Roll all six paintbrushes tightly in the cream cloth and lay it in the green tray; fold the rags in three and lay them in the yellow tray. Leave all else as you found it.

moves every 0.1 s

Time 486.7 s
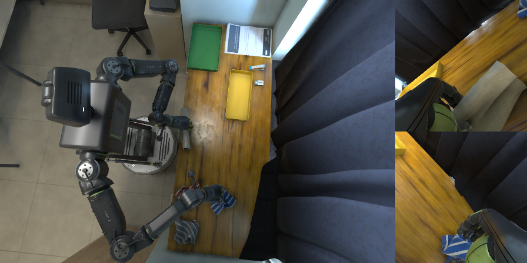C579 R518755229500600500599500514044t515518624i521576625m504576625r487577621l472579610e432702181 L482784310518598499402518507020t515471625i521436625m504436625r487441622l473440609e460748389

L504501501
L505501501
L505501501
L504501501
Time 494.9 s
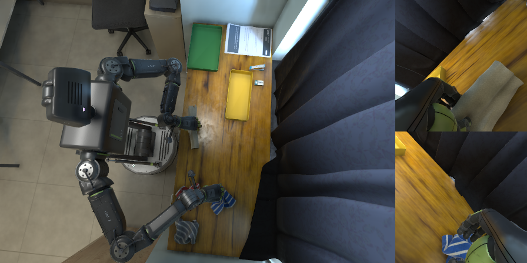C579 R518755229500600500599500514044t515518624i521576625m504576625r487577621l472579610e432702181 L493780311516598509402515510015t516467624i521436625m504437624r487440622l473439609e465743386

L499499501500501499500
hold
L499499501500500500500
hold
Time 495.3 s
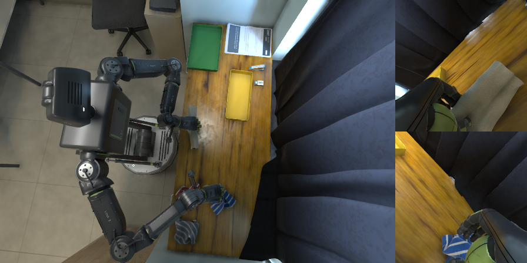C579 R518755229500600500599500514044t515518624i521576625m504576625r487577621l472579610e432702181 L493780311516598509402516510015t516467624i521436625m504437624r487440622l473439609e465743386

hold
hold
hold
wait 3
L501496502
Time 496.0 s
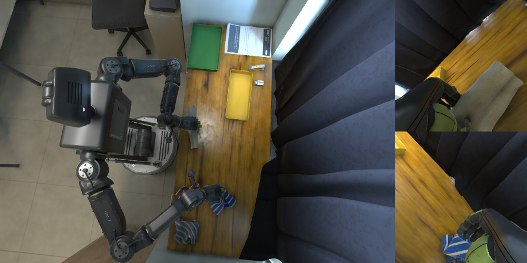C579 R518755229500600500599500514044t515518624i521576625m504576625r487577621l472579610e432702181 L493780311516598509402515510015t516467624i521436625m504437624r487440622l473439609e465743386

L502494504
L503491507500501500500
L504488509
L506484510e503487511
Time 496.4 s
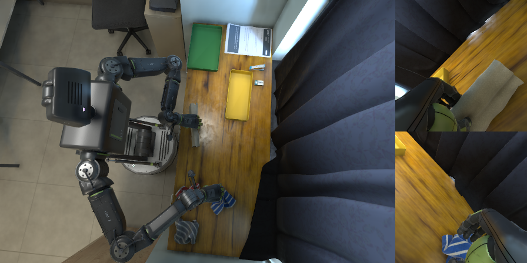C579 R518755229500600500599500514044t515518624i521576625m504576625r487577621l472579610e432702181 L495776314516598509402515511015t517467624i521436625m504437624r487440622l473439609e466741389

L507482512500501500500
L509481516
L510481520500501500500
L510483523500502500500
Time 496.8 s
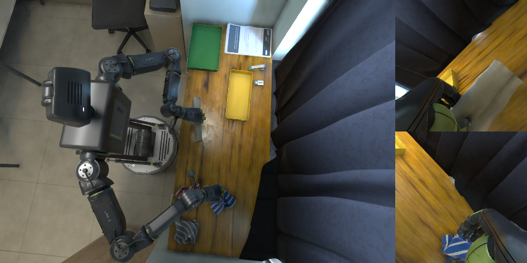C579 R518755229500600500599500514044t515518624i521576625m504576625r487577621l472579610e432702181 L499769321516598508402515513015t517467624i521436625m504437624r487440622l473439609e465735395

L510486524
L511490526
L511492528500501500500
L510494528e486487526
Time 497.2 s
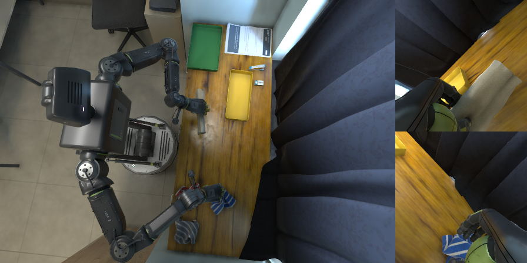C579 R518755229500600500599500514044t515518624i521576625m504576625r487577621l472579610e432702181 L504765332516598508402515515015t517467624i521436625m504437624r487440622l473439609e461730406

L509496528e485487526
L509497529500501499500e483488524
L510497529
L510497529
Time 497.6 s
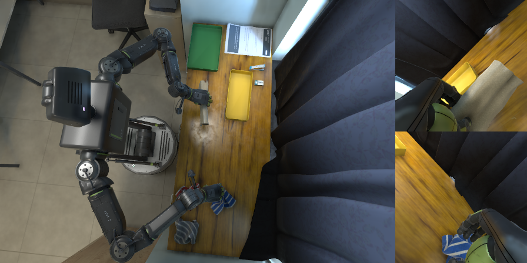C579 R518755229500600500599500514044t515518624i521576625m504576625r487577621l472579610e432702181 L508764342517598508403516516015t517467624i521436625m504437624r487440622l473439609e454724417

L510498528
L509498528500501500500
L509497528
L509497528500501500500
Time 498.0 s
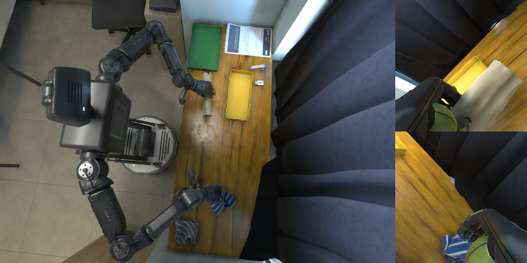C579 R518755229500600500599500514044t515518624i521576625m504576625r487577621l472579610e432702181 L513764356517598508403516517015t517467624i521436625m504437624r487440622l473439609e446721424

L510497528
L510497528
L509497528500501500500
L509497528
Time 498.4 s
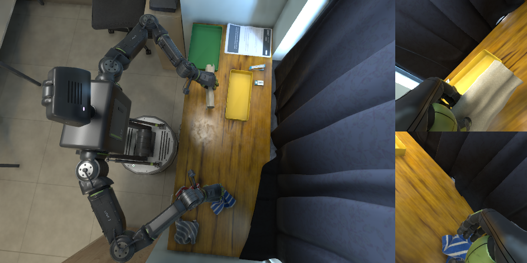C579 R518755230500600500599500514044t515518624i521576625m504576625r487577621l472579610e432702181 L517763366517598508403515518015t517467624i521436625m504437624r487440622l473439609e439717429

L509498528
L509498528
L509497528500501500500
L509497528
